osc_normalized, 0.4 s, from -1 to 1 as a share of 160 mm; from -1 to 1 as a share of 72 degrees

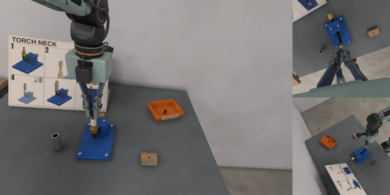R 567 -76 199, 0 0 -100, -6 -100 0, 8. Camera 195 -194 544, 81 -7 -59, 2 -99 15

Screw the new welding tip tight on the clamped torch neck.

[0.000, 0.000, 0.000, 0.001, -0.002, 0.001, 0.72]
